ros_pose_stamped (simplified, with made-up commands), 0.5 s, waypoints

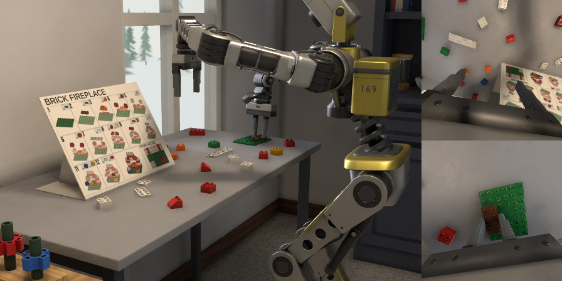R 401 -187 33, 2 12 -99, 99 -15 0, 31. L 493 193 239, 0 0 -100, 0 100 0, 110. Base. Camera -439 1731 479, 47 -86 -22, -88 -48 0
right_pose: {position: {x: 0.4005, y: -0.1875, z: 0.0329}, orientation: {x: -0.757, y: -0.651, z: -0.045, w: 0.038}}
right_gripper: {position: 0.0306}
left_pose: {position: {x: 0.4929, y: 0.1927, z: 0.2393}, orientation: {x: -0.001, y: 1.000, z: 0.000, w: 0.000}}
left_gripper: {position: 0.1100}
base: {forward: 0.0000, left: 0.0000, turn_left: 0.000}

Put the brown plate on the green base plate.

right_pose: {position: {x: 0.4002, y: -0.1866, z: 0.0266}, orientation: {x: -0.760, y: -0.647, z: -0.051, w: 0.041}}
right_gripper: {position: 0.0206}
left_pose: {position: {x: 0.4929, y: 0.1928, z: 0.2391}, orientation: {x: -0.001, y: 1.000, z: 0.000, w: 0.000}}
base: {forward: -0.0002, left: 0.0000, turn_left: 0.000}
